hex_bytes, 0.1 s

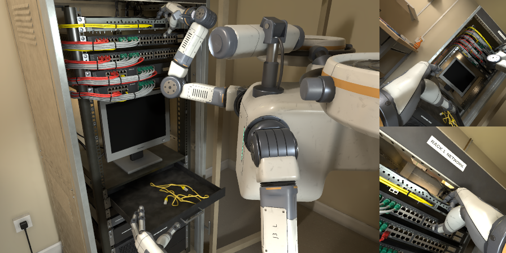R -108 23 1115, -58 58 57, -36 -81 46, 44, tips 16 6 125, 15 85 125, 6 44 74, -10 40 66, -21 39 60. L -92 549 629, 17 -10 98, 92 37 -13, 96, tips 15 12 123, 21 -106 124, 4 -106 125, -13 -107 122, -28 -104 102. Camera 765, 0 38 93, 100 0 0

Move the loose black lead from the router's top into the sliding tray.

7DD7F57FB7EF7EA80E9B38008198008007EE800800800800800800800800800800800800800800800800000800800800800800800800800800800800800800800800
